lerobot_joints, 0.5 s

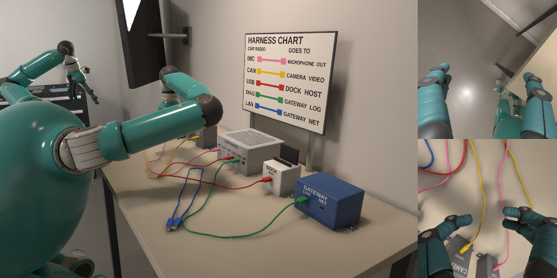R joints 128 60 -65 108 -70 103 137, 451 -96 74, -4 -1 -100, -56 83 2, 47, tips 0 -33 129, 12 32 131, -12 32 131. L joints 141 125 -65 126 -67 111 -35, 340 419 165, 24 9 -97, 33 -94 0, 126, tips 0 75 145, 12 -74 147, -12 -74 147. Torso joints 305. Base. Camera -184 -991 432, 65 69 -31, 73 -68 0
{"right_j1.pos": 127.8, "right_j2.pos": 60.0, "right_j3.pos": -64.8, "right_j4.pos": 108.3, "right_j5.pos": -70.1, "right_j6.pos": 102.5, "right_j7.pos": 136.7, "right_grip.pos": 38, "right_thumb_x.pos": 0.0, "right_thumb_y.pos": -32.6, "right_thumb_z.pos": 129.5, "right_index_x.pos": 11.5, "right_index_y.pos": 31.6, "right_index_z.pos": 130.9, "right_middle_x.pos": -11.5, "right_middle_y.pos": 31.9, "right_middle_z.pos": 130.5, "left_j1.pos": 140.6, "left_j2.pos": 125.1, "left_j3.pos": -65.3, "left_j4.pos": 125.8, "left_j5.pos": -66.6, "left_j6.pos": 110.9, "left_j7.pos": -35.0, "left_grip.pos": 100, "left_thumb_x.pos": 0.0, "left_thumb_y.pos": 75.1, "left_thumb_z.pos": 145.4, "left_index_x.pos": 11.5, "left_index_y.pos": -74.1, "left_index_z.pos": 146.5, "left_middle_x.pos": -11.5, "left_middle_y.pos": -74.1, "left_middle_z.pos": 146.5, "t1.pos": 305.0, "forward.pos": 0.0, "left.pos": 0.0, "turn_left.pos": 0.0}

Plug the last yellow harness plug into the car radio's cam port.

{"right_j1.pos": 134.2, "right_j2.pos": 39.2, "right_j3.pos": -69.6, "right_j4.pos": 95.1, "right_j5.pos": -73.4, "right_j6.pos": 99.7, "right_j7.pos": 126.6, "right_grip.pos": 37, "right_thumb_x.pos": 0.0, "right_thumb_y.pos": -32.2, "right_thumb_z.pos": 130.0, "right_index_x.pos": 11.5, "right_index_y.pos": 31.5, "right_index_z.pos": 130.8, "right_middle_x.pos": -11.5, "right_middle_y.pos": 31.3, "right_middle_z.pos": 130.4, "left_j1.pos": 140.6, "left_j2.pos": 125.2, "left_j3.pos": -65.4, "left_j4.pos": 125.9, "left_j5.pos": -66.6, "left_j6.pos": 110.7, "left_j7.pos": -35.1, "left_grip.pos": 100, "left_thumb_x.pos": 0.0, "left_thumb_y.pos": 75.2, "left_thumb_z.pos": 145.4, "left_index_x.pos": 11.5, "left_index_y.pos": -74.1, "left_index_z.pos": 146.5, "left_middle_x.pos": -11.5, "left_middle_y.pos": -74.1, "left_middle_z.pos": 146.5, "t1.pos": 305.7, "forward.pos": 0.0, "left.pos": 0.0, "turn_left.pos": 0.0}
